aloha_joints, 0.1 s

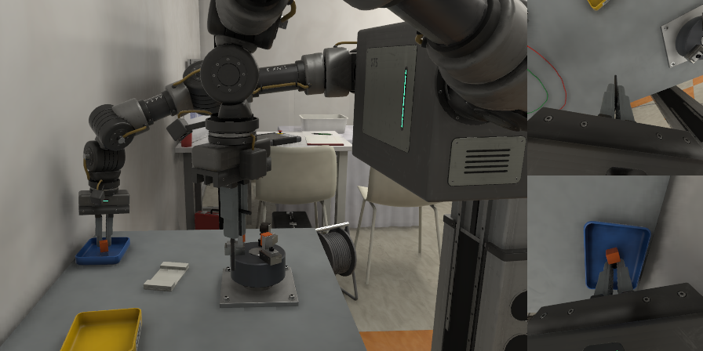R joints 87 11 -128 37 -57 26 22, 703 -277 36, 9 2 -100, 96 25 9, 9. L joints 117 29 -109 128 -71 15 144, 420 190 231, 0 0 -100, -70 -71 0, 4. Torso joints 725. Base. Camera 460 784 457, -13 -96 -25, -99 13 0
[2.044, 0.504, -1.905, 2.241, -1.238, 0.267, 2.505, 0.04, 1.520, 0.189, -2.227, 0.644, -0.995, 0.452, 0.383, 0.08, 0.725, 0.000, 0.000, 0.000]

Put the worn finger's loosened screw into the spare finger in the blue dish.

[2.043, 0.504, -1.906, 2.240, -1.238, 0.266, 2.504, 0.00, 1.509, 0.181, -2.234, 0.624, -0.988, 0.460, 0.380, 0.00, 0.725, 0.000, 0.000, 0.000]
